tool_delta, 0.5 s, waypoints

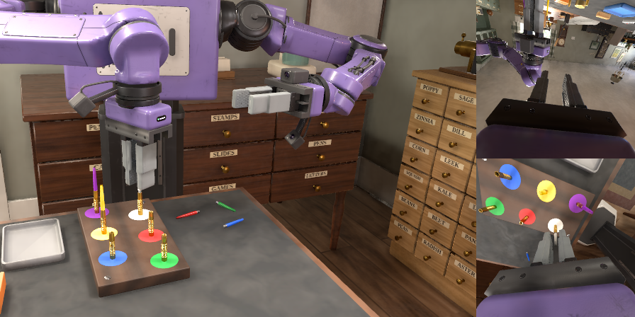R -140 296 668, 0 100 1, -81 -1 59, 16. L 24 172 700, -79 -3 -62, 62 0 -79, 30. Camera 1179, 2 36 93, 100 -5 0

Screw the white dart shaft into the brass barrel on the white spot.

R500500503500501352500 L501500500
